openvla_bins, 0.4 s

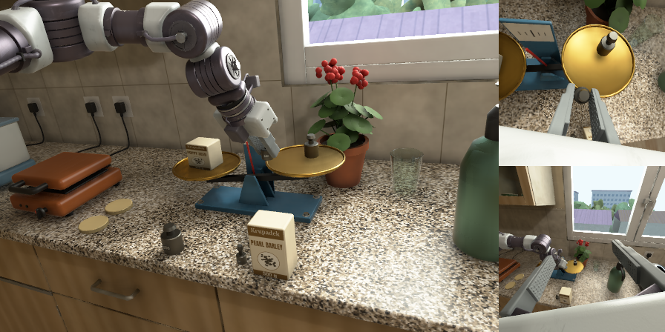R 23 -209 270, 26 -34 90, 90 -26 -36, 104. L 42 -27 786, 45 56 70, 76 17 -62, 25. Camera 457, -11 -91 -39

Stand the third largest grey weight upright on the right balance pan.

128 128 128 128 128 128 255 170 119 147 130 147 135 39
